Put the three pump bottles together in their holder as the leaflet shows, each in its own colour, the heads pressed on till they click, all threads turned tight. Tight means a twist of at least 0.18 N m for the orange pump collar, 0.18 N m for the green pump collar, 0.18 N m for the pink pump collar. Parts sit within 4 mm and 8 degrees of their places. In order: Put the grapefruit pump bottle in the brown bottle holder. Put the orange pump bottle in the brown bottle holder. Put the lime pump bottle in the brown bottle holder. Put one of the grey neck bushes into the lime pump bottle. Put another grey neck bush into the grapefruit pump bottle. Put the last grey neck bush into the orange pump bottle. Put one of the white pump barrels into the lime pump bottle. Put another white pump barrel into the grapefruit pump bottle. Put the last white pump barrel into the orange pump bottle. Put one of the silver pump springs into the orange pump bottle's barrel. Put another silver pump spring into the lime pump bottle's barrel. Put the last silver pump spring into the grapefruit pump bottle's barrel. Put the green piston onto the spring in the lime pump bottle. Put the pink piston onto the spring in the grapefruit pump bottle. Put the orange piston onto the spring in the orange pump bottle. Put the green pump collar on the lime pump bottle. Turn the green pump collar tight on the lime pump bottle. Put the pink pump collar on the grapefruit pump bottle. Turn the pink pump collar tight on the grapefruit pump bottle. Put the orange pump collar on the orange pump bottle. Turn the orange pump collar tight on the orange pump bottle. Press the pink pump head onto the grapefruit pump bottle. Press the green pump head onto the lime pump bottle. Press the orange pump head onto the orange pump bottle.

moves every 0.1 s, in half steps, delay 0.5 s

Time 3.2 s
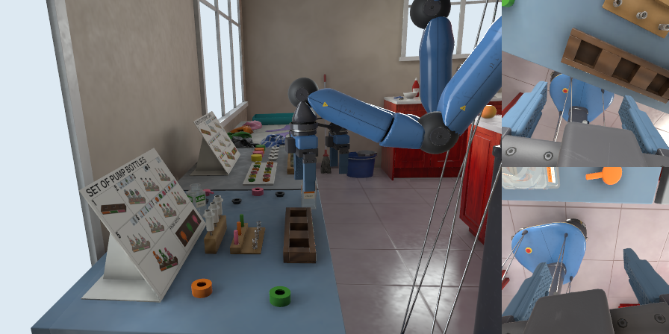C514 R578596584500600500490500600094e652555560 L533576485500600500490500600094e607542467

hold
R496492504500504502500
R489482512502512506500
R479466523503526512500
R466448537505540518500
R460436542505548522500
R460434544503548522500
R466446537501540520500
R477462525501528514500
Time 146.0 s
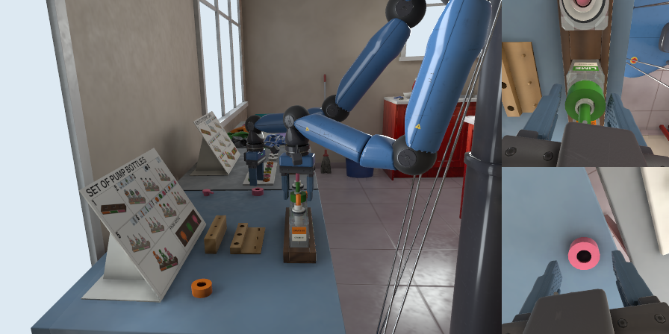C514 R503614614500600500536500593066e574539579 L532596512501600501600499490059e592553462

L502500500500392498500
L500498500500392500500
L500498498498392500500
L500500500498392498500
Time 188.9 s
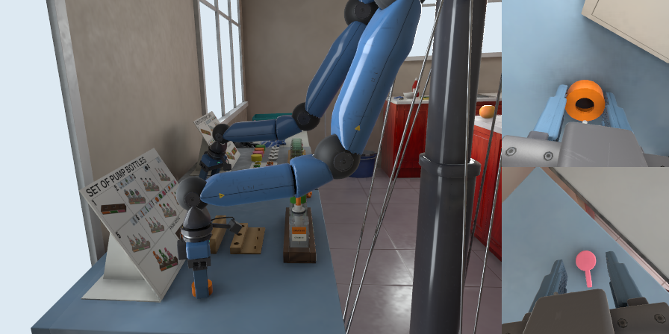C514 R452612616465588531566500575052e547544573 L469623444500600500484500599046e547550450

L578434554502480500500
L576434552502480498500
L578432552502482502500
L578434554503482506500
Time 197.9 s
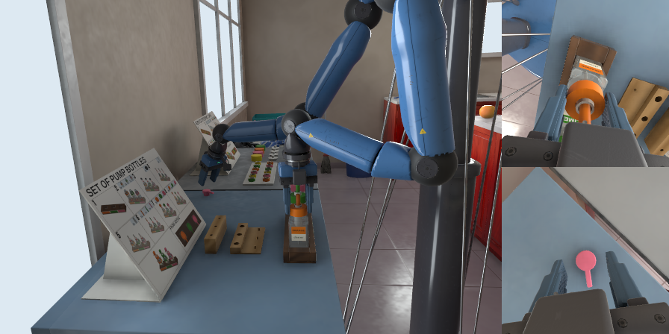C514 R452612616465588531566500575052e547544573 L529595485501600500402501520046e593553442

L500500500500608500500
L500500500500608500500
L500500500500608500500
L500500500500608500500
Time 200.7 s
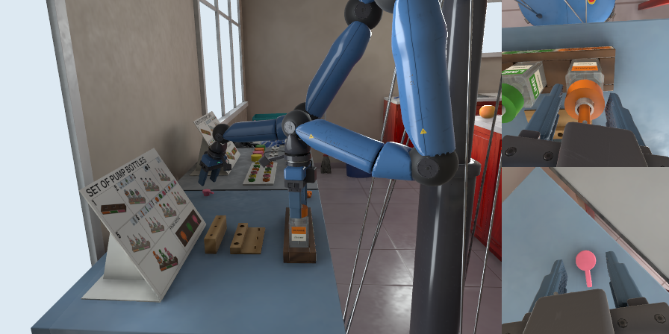C514 R452612616465588531566500575052e547544573 L529596485501600500466500406059e594553441

L502498500500392500500
L502500500500392500500
L500500500500392500500
L500500500500392500500
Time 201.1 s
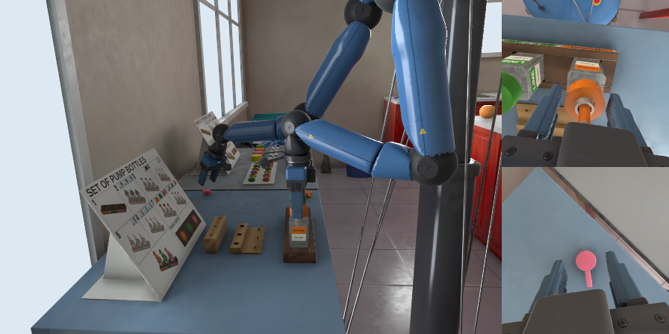C514 R452612616465588531566500575052e547544573 L529596485501600500490500401059e594553441

L500500500500392498500
L500500500500392498500
L500498500498392500500
L500498500498392500500
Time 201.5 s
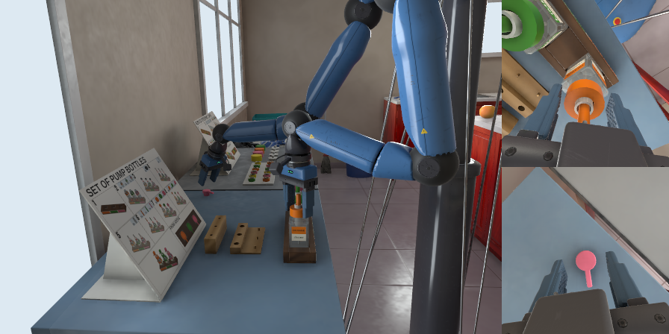C514 R452612616465588531566500575052e547544573 L529596485500600501567500425059e594553441

L500500500500392500500
L500500500500390500500
L500500500500392498500
L500500500500392500500
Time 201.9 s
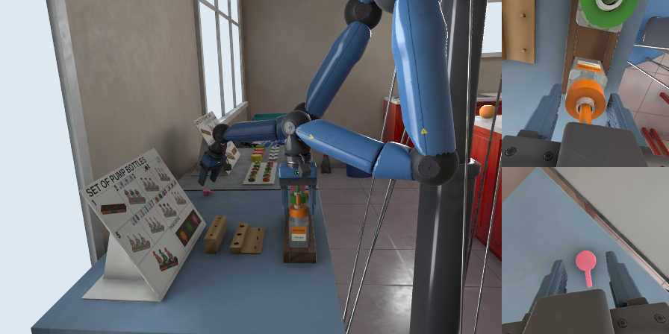C514 R452612616465588531566500575052e547544573 L529596485500600500600500510059e594553441

L500500500500392500500
L500500500500392500500
L500498500500392500500
L502498500500392500500
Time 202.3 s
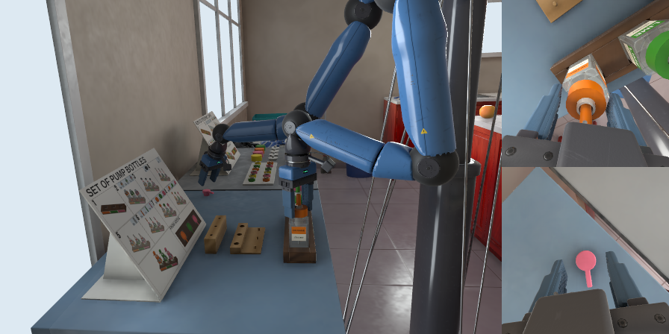C514 R452612616465588531566500575052e547544573 L529596485500600500568500574059e594553441

L502500500500392500500
L500500500500392500500
L500500500500392500472
L500500500500392500500
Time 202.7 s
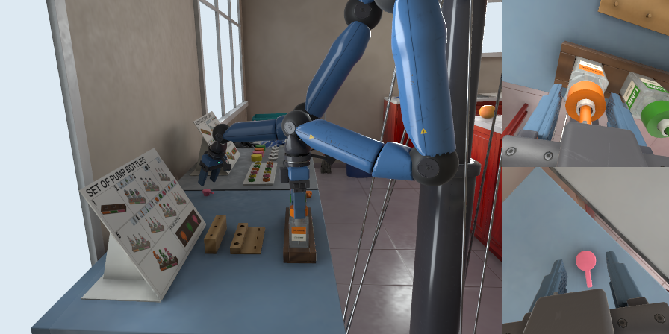C514 R452612616465588531566500575052e547544573 L529596485500600500491500600059e594553441

L500500500500400500500
L500500500500438500500
hold
L500498500500498500500
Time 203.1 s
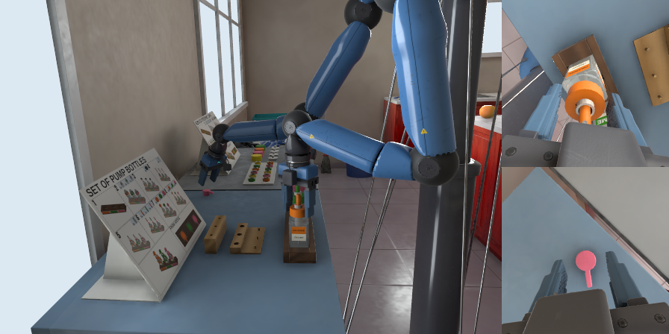C514 R452612616465588531566500575052e547544573 L529596485500600500414500551059e594553441

hold
hold
hold
L500500500500544500500
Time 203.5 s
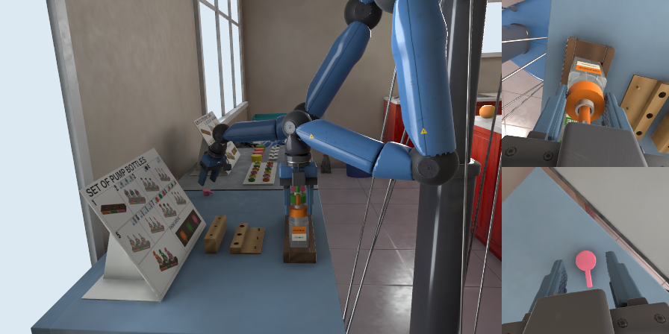C514 R452612616465588531566500575052e547544573 L529596485500600500400500506046e594553441

L500500500500586500500
L500500500500600500500
L500500500500602500500
L502500500500602500500
L502500500500602500500
L502500500500602500500
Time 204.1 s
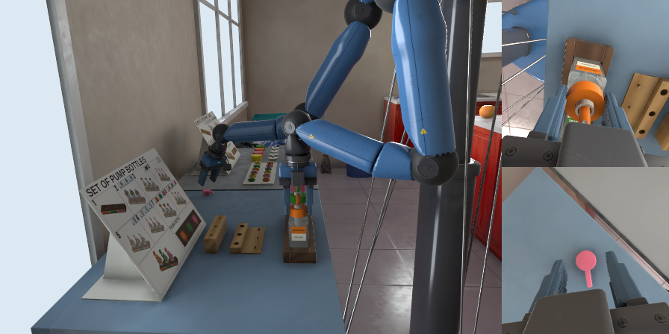C514 R452612616465588531566500575052e547544573 L529596485500600500402500520046e594553441

L500500500500602500500
L500500500500600500500
L500500500500600500500
L500500498500602500500
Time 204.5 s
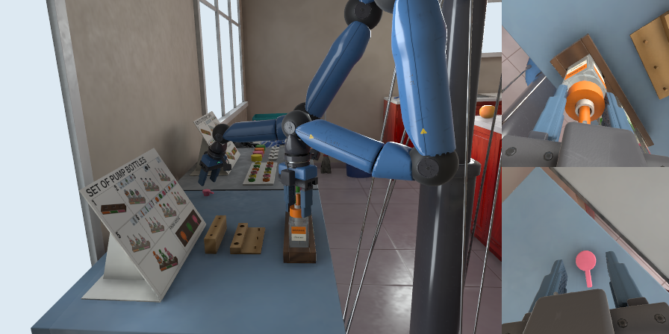C514 R452612616465588531566500575052e547544573 L529596485500600500452500588046e594553441

L500500498500602500500
L502500500498602500500
L502500500498602500500
L500500498500602500500
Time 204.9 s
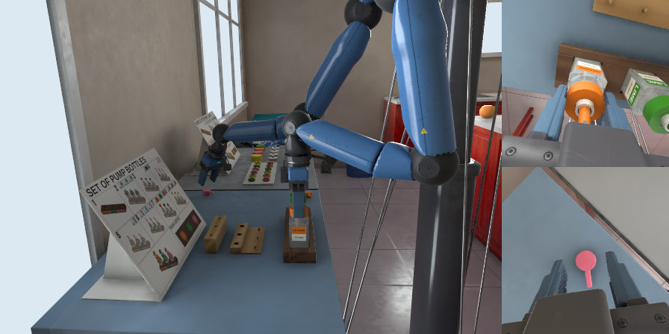C514 R452612616465588531566500575052e547544573 L529596485500600501527499596046e594553441

L500500498500602500500
L500500498500602502500
L500500498500596502500
L500500498498572500500
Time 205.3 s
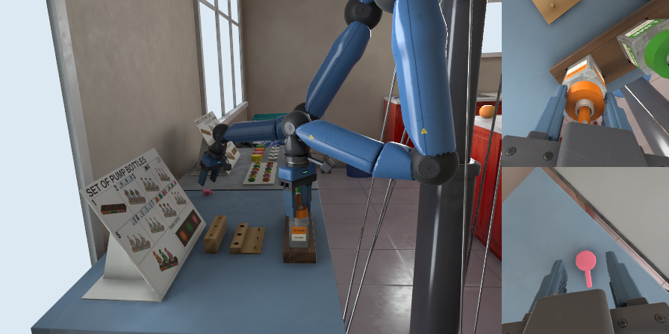C514 R452612616465588531566500575052e547544573 L529596485500600501582499557046e594553441

L500500500498548500500
L500500500500538500500
L500500498500534500500
L500500498500526500500
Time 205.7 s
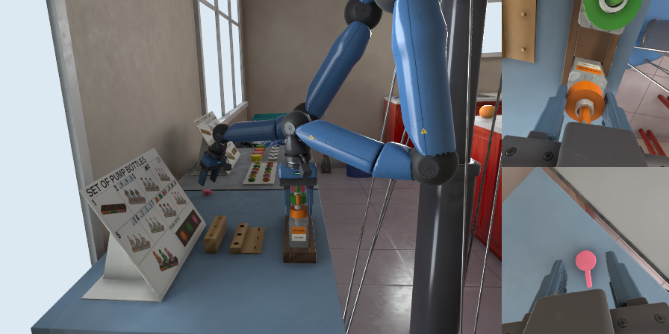C514 R452612616465588531566500575052e547544573 L529596485501600501596500473046e594553441

L500500500500490500500
hold
hold
hold
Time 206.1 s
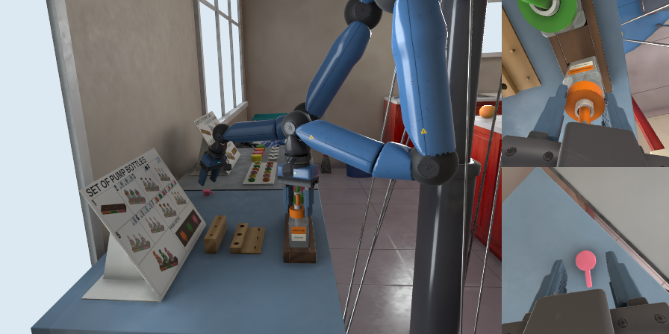C514 R452612616465588531566500575052e547544573 L529596485501600500582500442046e594553441

hold
L500500500500514500500
L500500500500530500500
L500500500500538500500
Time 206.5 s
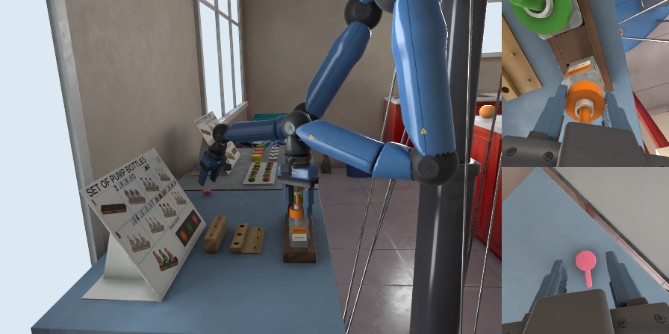C514 R452612616465588531566500575052e547544573 L529596485501600500581500441046e594553441

L500500500502538500500
L500500500500488500500
hold
hold
hold
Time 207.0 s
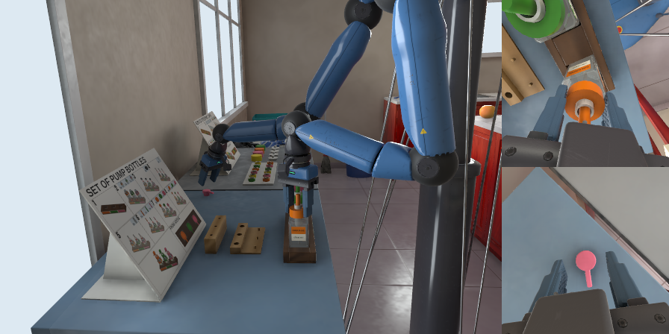C514 R452612616465588531566500575052e547544573 L529596485501600500572500431047e594553441

hold
L500500500500498500513
hold
hold
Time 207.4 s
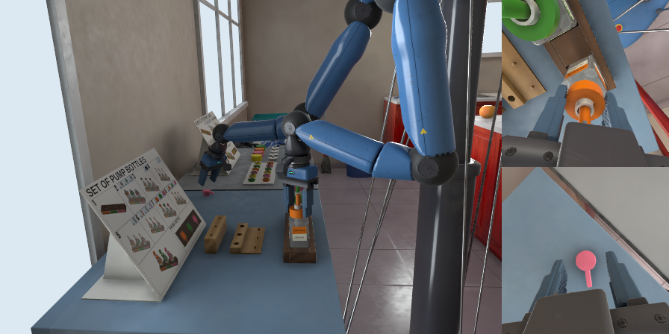C514 R452612616465588531566500575052e547544573 L529596485501600500573500431046e594553441

hold
hold
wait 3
R498508500 L497486496500494502500
R496520503 L494474491501486504500
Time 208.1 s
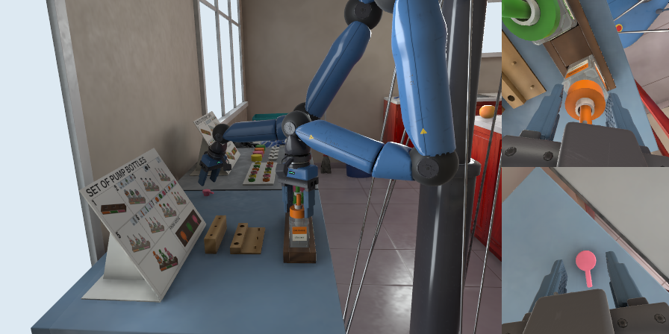C514 R452612616465588531566500575052e547544573 L529596485501600500573500432059e594553441

R494534503500502500500 L485466480501468506500
R493544505500504500462 L474462468503450508500
R494538503 L467468459503436508500
R496524503 L464480453501426506500
R500512500 L464484451503422506500
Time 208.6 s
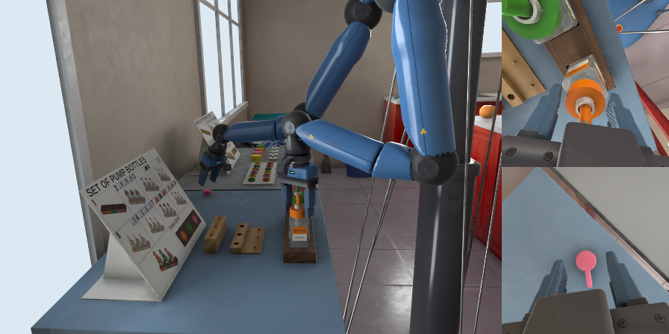C514 R452613616465588531566500575052e546543574 L529594485499600501575501434059e594553441

L464484451503422508500
L462484452503422508500
L462484452505424507500
L462484452507424507500
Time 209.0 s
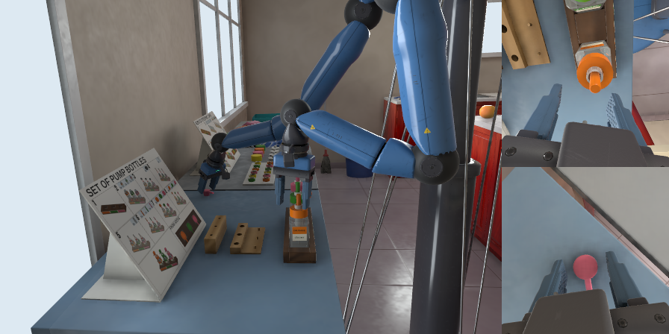C514 R451621617466588532568500574049e541540575 L523587477494600501595506471059e595553445

L462484452507422507500
L462484452510422509500
L462484452510424509500
L462484452512424508500
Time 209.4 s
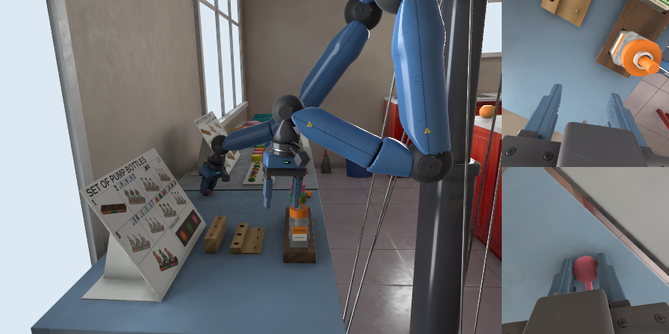C514 R451622617466588532568500574030e541540576 L515584468489599500597510523059e594554448

L464484451514424510500
L464484453512428510500
L466486457512434508500
L476490467509450507500
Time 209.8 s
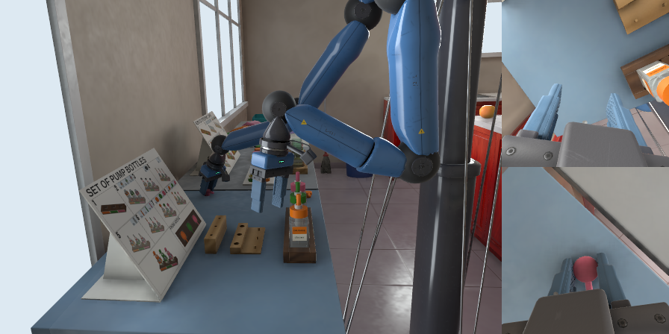C514 R451622617466588532568500574030e541540576 L507581457484599499566511574059e589555451

L485494480507468505500
L492496491502484502500
L500498498500496500500
hold
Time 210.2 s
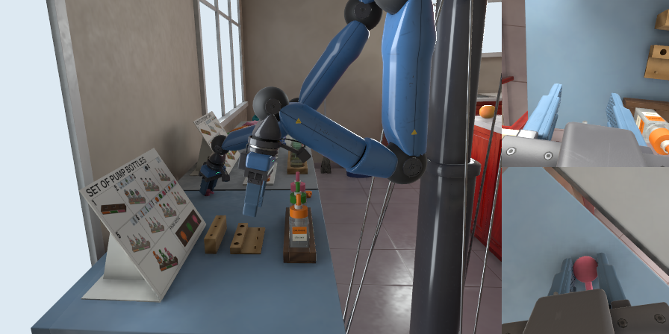C514 R451622617466588532568500574030e541540576 L498577446479598498513505599059e582555453

hold
R509490492500498500500
R519480481500496500500
R538468461500492500500
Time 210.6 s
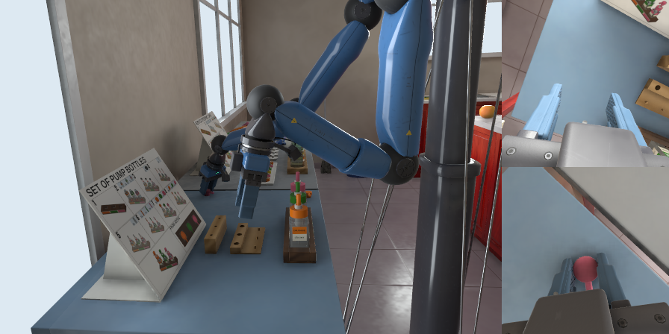C514 R451622617466588532568500574030e541540576 L494576441476597497485500599059e578555452

R558458446500488498500
R574456431500484498500
R581454424500482498500
R582454421498482498500
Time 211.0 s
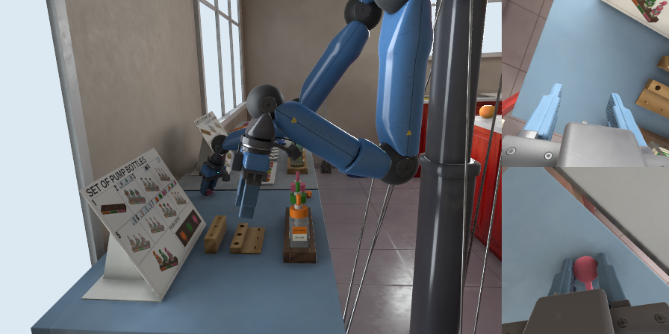C514 R452621616465588531567500574030e545543574 L494576441476597497486500599059e579555453

R582456421498482498500
R582456421500482498500
R582454419500482500500
R584454419498482500500
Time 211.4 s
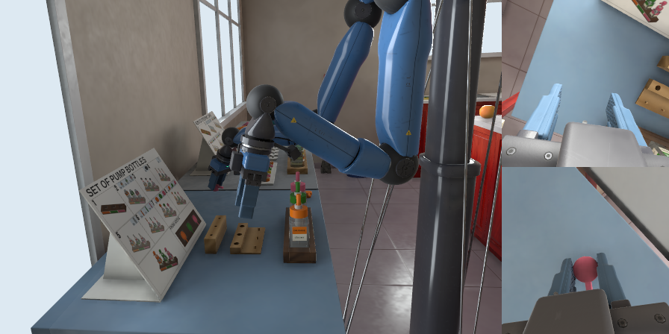C514 R463613605464589528561500580030e561550568 L494576441476597497486500599059e579555453

R584454419498482498500
R584454419500482500500
R584456421500480500500
R582456421500480500500
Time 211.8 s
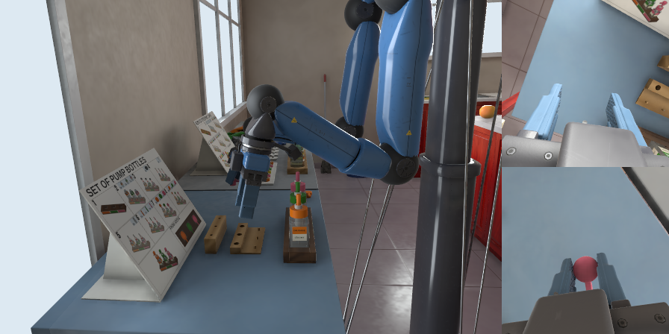C514 R482603588461589522549500587030e583555561 L494576441476597497486500599059e579555452

R582454419498482500500
R584454419498482500500
R584458421500482500500
R577470426500482502500
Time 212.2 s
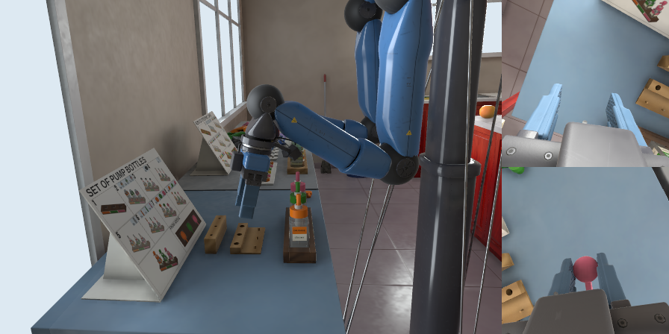C514 R503591568457589516535500594030e608553560 L494576441476597497486500599059e579555453

R566484436498484502500
R545498456498490500500
R524508476500494498500
R510508488
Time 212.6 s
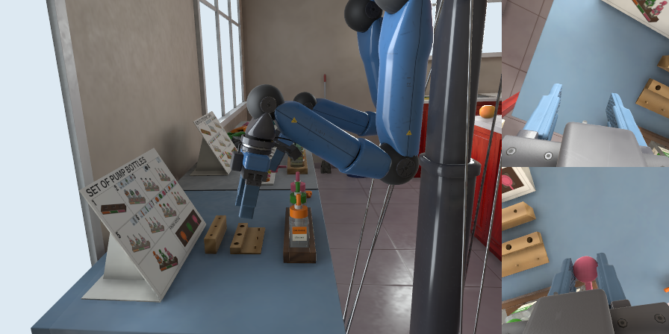C514 R519582552455589511523500597030e619550568 L494576441476597497486500599059e579555453

hold
hold
hold
R500500500
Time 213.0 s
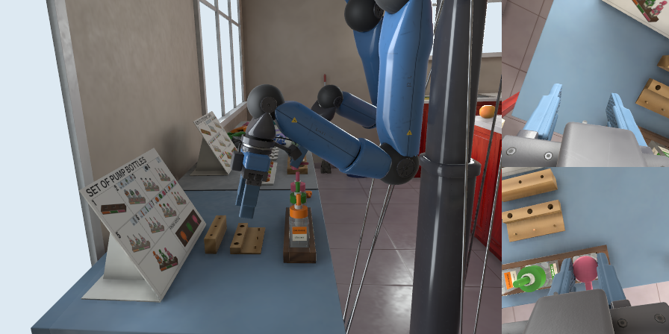C514 R534578539453588506512500599030e620546586 L494576441476597497486500599059e579555453

R498502500
R498504500
R498506500
R500508500
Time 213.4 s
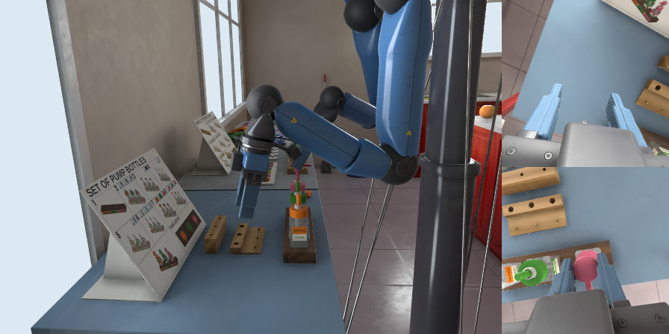C514 R534578538454589505511500599030e619546586 L494576441476597497486500599059e579555453

R500510500
R500512500
R502512502
R502512502
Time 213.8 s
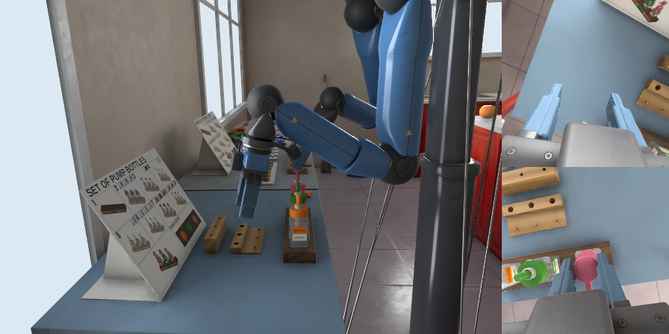C514 R534579538454589505511500599030e620546586 L494576441476597497486500599059e579555453

R500514502
R500514502
R500516502
R500518502
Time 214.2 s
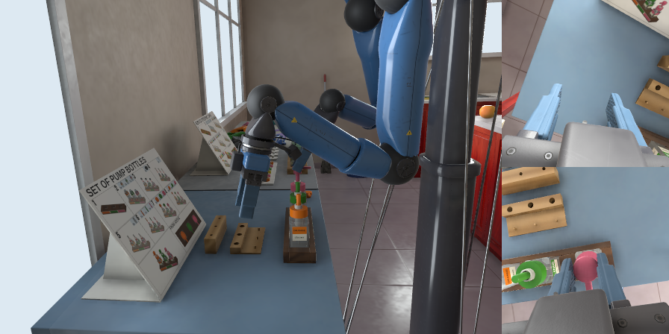C514 R534580538453588505511500599030e620546586 L494576441476597497486500599059e579555453

R500514502
hold
hold
R500506502500500498515
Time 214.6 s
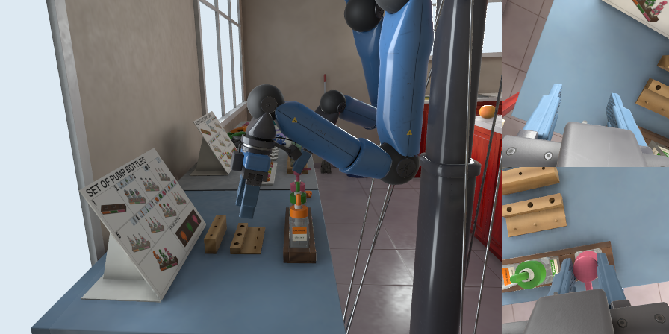C514 R534581538453588505511500599030e620545587 L494576441476597497486500599059e579555453

R500500502
hold
hold
hold
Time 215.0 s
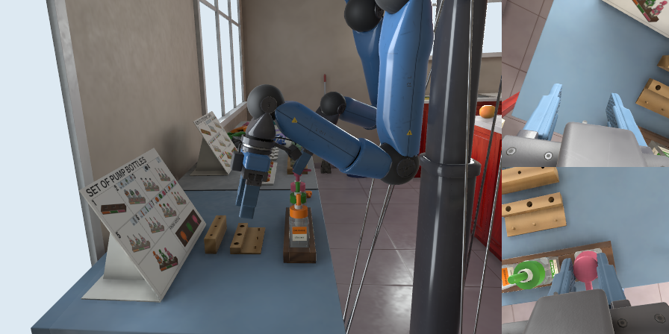C514 R534582538453588505511500599030e620545587 L494576441476597497486500599059e579555453

hold
hold
hold
R498486500
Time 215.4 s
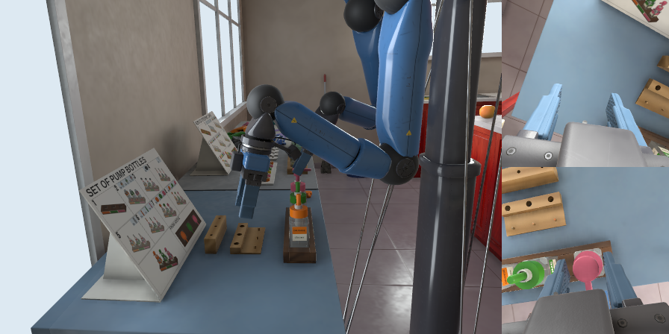C514 R534582538454588505511500599045e621545587 L494576441476597497486500599059e579555453

R495472505500498500500
R483464517501496496500
R467466532505494493507
R451484549506490489500
R441506560506488487500
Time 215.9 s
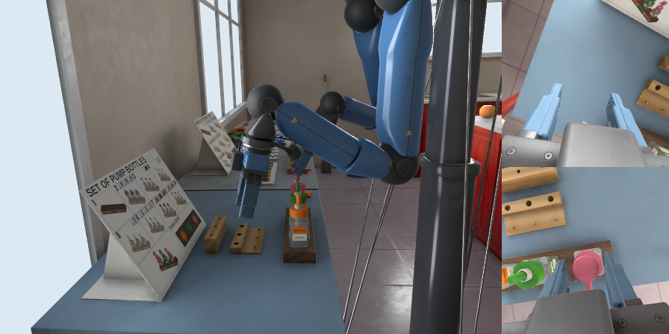C514 R534582538454588505511500599045e621545587 L494576441476597497486500599059e579555453

R435520570506486487500
R433530582507482483500 L498500500
R437538594509480480500
R446540602509480480500
